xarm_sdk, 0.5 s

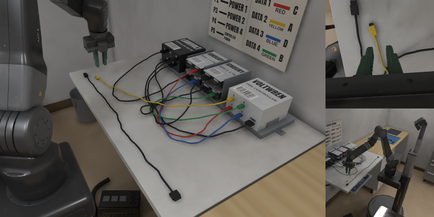R 396 405 88, -1 16 -99, 100 4 0, 22. Base. Camera 114 -567 575, 41 69 -59, 86 -51 1
arm.set_servo_cartesian([396.1, 404.5, 87.6, -180.0, -9.5, 92.3])
arm.set_gripper_position(168)
base.move(0.0, 0.0, 0.0)

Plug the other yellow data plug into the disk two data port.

arm.set_servo_cartesian([380.6, 432.0, 50.8, -180.0, -10.0, 102.9])
base.move(0.1, 0.0, 0.0)
